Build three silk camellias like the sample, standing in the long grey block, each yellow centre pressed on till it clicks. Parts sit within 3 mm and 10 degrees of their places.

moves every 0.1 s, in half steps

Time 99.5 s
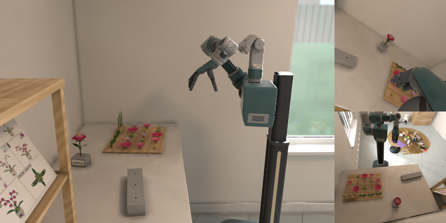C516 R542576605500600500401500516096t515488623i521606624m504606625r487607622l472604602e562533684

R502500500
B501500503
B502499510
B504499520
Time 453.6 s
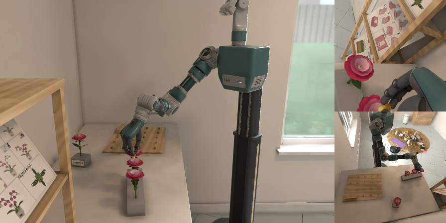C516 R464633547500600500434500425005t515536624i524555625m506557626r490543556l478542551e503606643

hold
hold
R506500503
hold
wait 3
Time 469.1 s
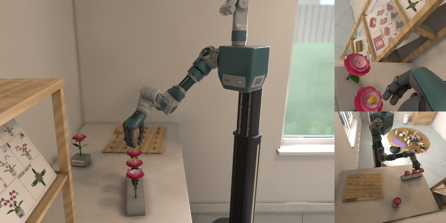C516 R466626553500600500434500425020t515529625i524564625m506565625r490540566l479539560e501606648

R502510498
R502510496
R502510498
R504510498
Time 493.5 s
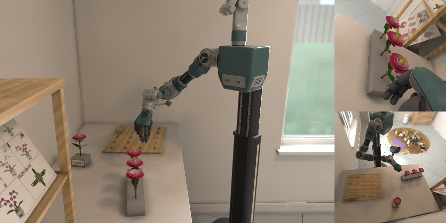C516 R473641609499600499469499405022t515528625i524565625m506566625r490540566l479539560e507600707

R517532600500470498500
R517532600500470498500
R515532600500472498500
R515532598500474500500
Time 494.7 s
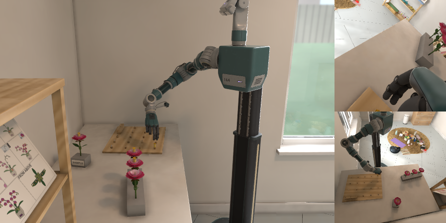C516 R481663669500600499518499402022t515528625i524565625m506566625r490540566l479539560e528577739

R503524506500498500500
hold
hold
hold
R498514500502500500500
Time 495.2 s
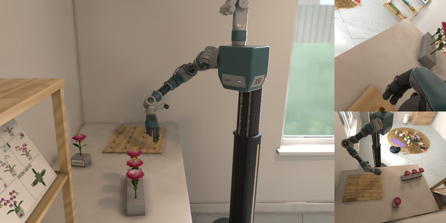C516 R481665669500600499518499402022t515528625i524565625m506566625r490540566l479539560e529579738

R496528500
R496528500502500502500
R500522500
hold
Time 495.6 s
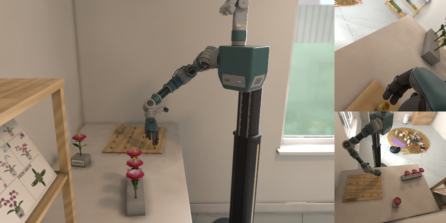C516 R480671669500600500518500402022t515528625i524565625m506566625r490540566l479539560e528582736

R502502498
hold
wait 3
Rt500506500i500495500m500496500
hold
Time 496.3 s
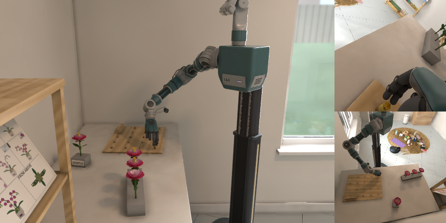C516 R480671669500600500518500402020t515529625i524565625m506565625r490540566l479539560e528583736

Rt500506500i500495500m500496500
Rt500505500i500495500m500496500
Rt500505500i500495500m500496500
Rt500505500i500494500m500496500
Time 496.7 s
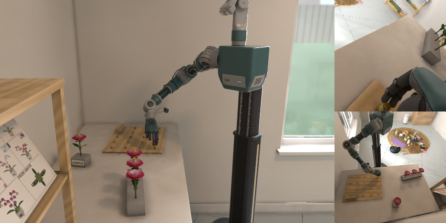C516 R480671669500600500518500402008t515535625i524559626m506560625r490540566l479539560e528582736

Rt500500499i500500499m500498500
Rt501506498i499497499m500499499r500500499
Rt501511496i499495498m500497498r500500497l500501498
Rt501514496i498493498m500496498l501500497
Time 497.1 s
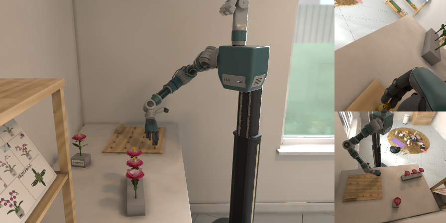C516 R480671669500600500518500402007t515537624i524558626m506559625r490540565l479539559e528582736

Rt501512496m500495498r500500497l501501497
Rr500500497l501501497
Rr500500497
Rr500500497l500500498
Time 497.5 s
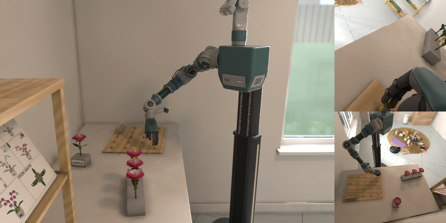C516 R480671669500600500518500402005t514538624i524558626m506559625r490540561l479540555e528583736

Rr500500497l500500498
hold
Rr500501497l500501498
hold
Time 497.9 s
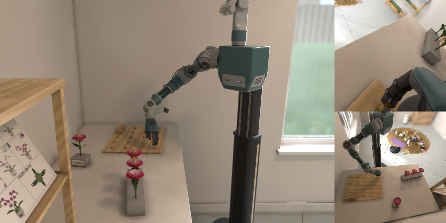C516 R480671669500600500518500402005t514538624i524558626m506559625r490541558l479541553e528583736

R500498500
Rt502510497r499501499l500501499
hold
hold
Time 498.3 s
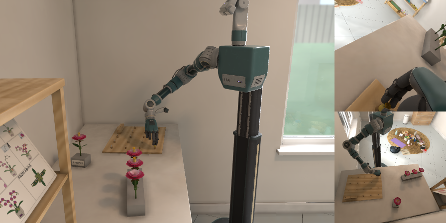C516 R480671669500600500518500402006t515538624i524558626m506559625r490542557l478542552e528582736

Rr500502499l500500499
R502496498
R502488496e494488503
R502476496
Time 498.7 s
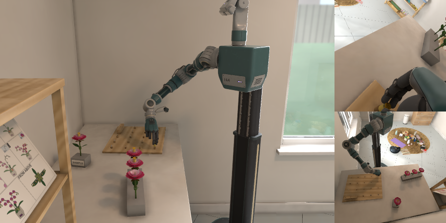C516 R480670669499600500518501402006t515537624i524558626m506559625r490543556l478542551e527581736

R503462494
R503454486
R500454456500502500500
R497460423500504498500
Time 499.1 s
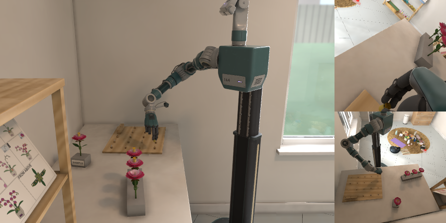C516 R480660663499600500517500401006t515537624i524558626m506559625r490543556l478542551e525577738

R492464405
R493466399500504500500e431484466
R493466399500506500500e435490462
R495464399500506500500e450514457
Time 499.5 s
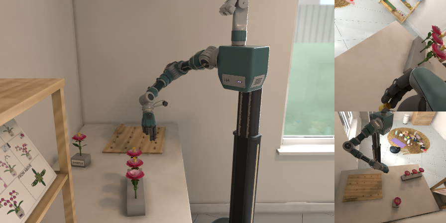C516 R478653641500600501514501401006t515538624i524558626m506559625r490543556l478542551e511574730

R495464399500506502500e464540453
R495466399500508502500
R493466399498508500500
R493464399498508500500
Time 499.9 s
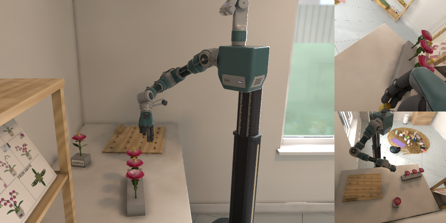C516 R476646619500600501509501400006t515538624i524558626m506559625r490543556l478542551e504585718

R493464399498508502500
R493464399498508502500
R493466401500508500500
R493466401500508500500
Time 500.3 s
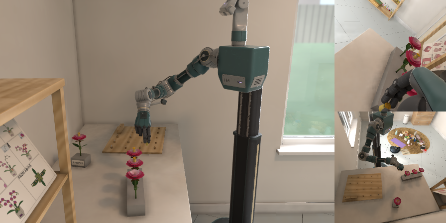C516 R474639596501600501503501400006t515538624i524558626m506559625r490543556l478542551e499596699

R495466399500508502500
R495464399498508502500
R495464401498506502500
R493466401500506500500
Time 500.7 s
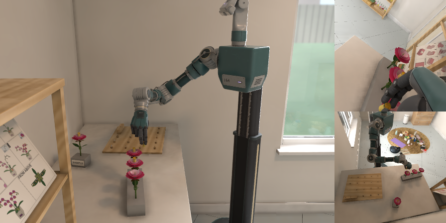C516 R472631574500600500498500400006t515538624i524558626m506559625r490543556l478542551e494601677

R493466399500508500500
R493468399498508502500
R495474397498506502500
R495482397500506502500
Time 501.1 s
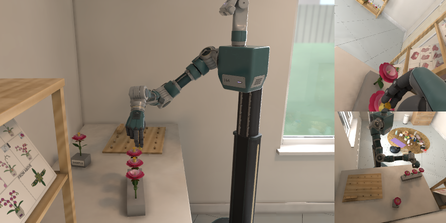C516 R471625551501600501493501400006t515538624i524558626m506559625r490543556l478542551e493599654

R493494395500506502500
R493508397498506502500
R493520403
R494526411498504502500
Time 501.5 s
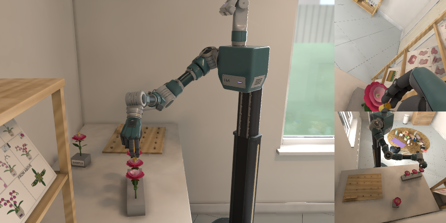C516 R469628529501600501490501401006t515538624i524558626m506559625r490543556l478542551e496593632

R496526433
R498522458
R500512482
R500502496
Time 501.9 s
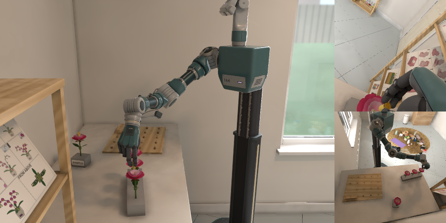C516 R468631521500600500489501401006t515537624i524558626m506559625r490543556l478542551e500589622

hold
hold
hold
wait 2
R506498501
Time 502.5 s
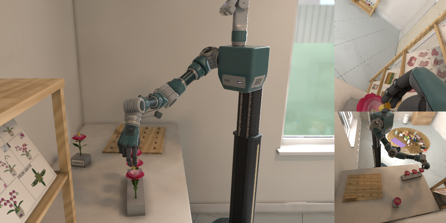C516 R468632521500600500489500401006t515537624i524558626m506559625r490543556l478542551e500589622

hold
hold
hold
R504502500
R504504500t501510497i499492497m500495498
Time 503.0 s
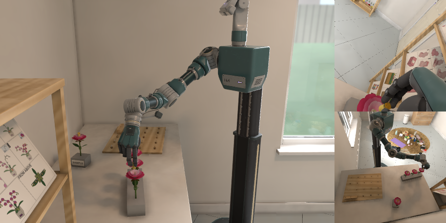C516 R468632521500600500489500401006t515537624i524558626m506559625r490543556l478542551e500589622

R506506503
R506508503
R506508503
R506508503
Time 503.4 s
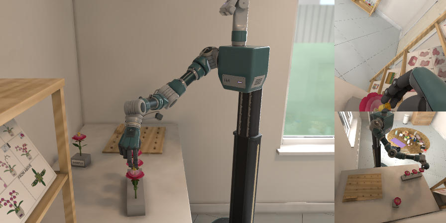C516 R469634522500600500489500401005t515537624i524557625m506558625r490543556l478542551e500590622

R506508501
R504506500
R504504500
R504504500
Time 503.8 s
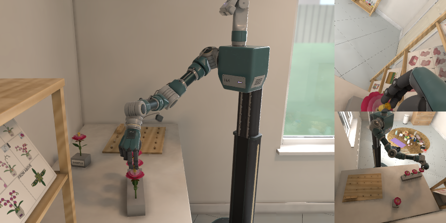C516 R469635522500600500489500401005t514537624i524557625m506558625r490543556l478542551e501591622

R504506502
R504506502
R504506500
R504506500
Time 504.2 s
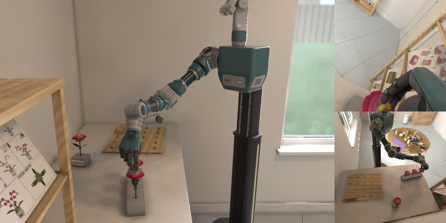C516 R469637522500600500489500401005t514537624i524557625m506558625r490543556l478542551e501591622

R504506500
R502502500
hold
hold
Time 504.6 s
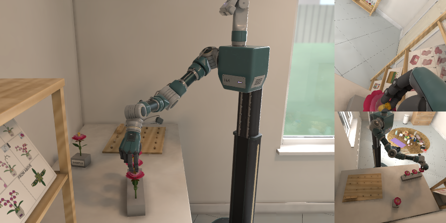C516 R469638522500600500489500401005t514537624i524557625m506558625r490543556l478542551e501591622

hold
hold
hold
hold
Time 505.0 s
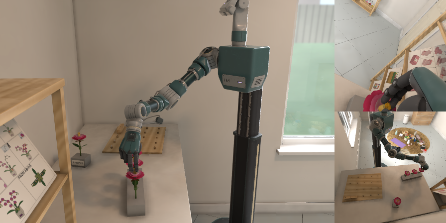C516 R469638522500600500489500401005t514537624i524557625m506558625r490543556l478542551e501591622

hold
Rt501507498i499496499m500497499
Rt500502500i500499500m500499500
Rt500499500i500501500m500501500
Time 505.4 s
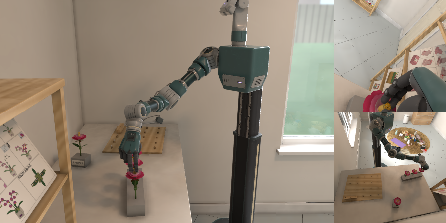C516 R469638522500600500489500401007t514536625i525558626m506559625r490543556l478542551e501591622

Rt500499500i500501500m500501500
Rt500498500i500502500m500502500
Rt500498500i500503500m500503500
Rt500494500i500506500m500506500r500499502l500499501
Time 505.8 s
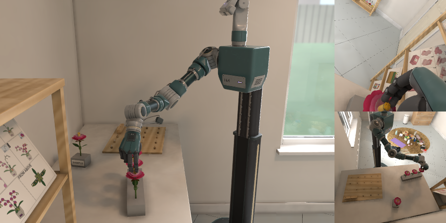C516 R469638522500600500489500401012t514534625i525561626m506562625r490543556l478542551e501591622

Ri499505500r500496504l501497503
Rt501496500m500502500r500499505l500499504
Rr500499503l501499503
Rr500501504l501500506
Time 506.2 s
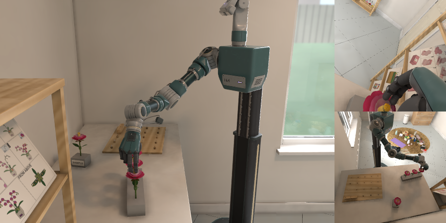C516 R469638522500600500489500401020t515529625i524565626m506565625r490541561l478540555e501591622

hold
R504496502r500501503
R502484504i500499500r500500502
R499478510
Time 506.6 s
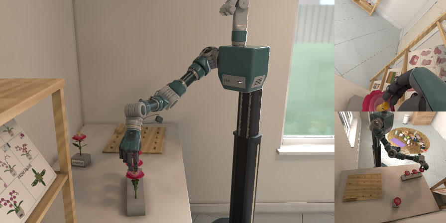C516 R469636522500600500489500401020t515529625i524564626m506565625r490542564l479539559e501591622

R496484520r500499501
R496496526r500499501
R496498518
Rr500499501
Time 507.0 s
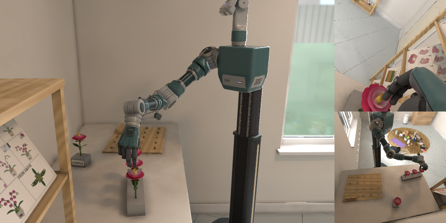C516 R467635526500600500489500401020t515529625i524564626m506565625r490541565l479539559e499593626

R504500500
hold
R504500500
R504506500
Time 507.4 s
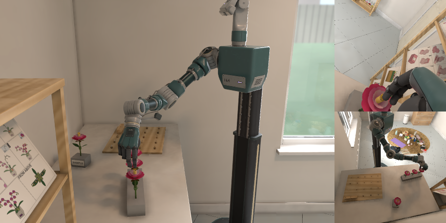C516 R467635526500600500489500401020t515529625i524564626m506565625r490540566l479539559e499593626

R502510498
R502512498
R504516500i500502500
R504520502
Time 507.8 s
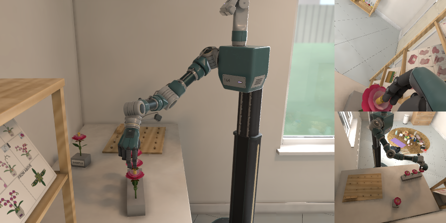C516 R467636525500600499489499401018t515529625i523560624m506565625r490540566l479539559e499593626

R504522502i501504501
R504522504i501506502
R504522504i501507502
R504522504i501509502
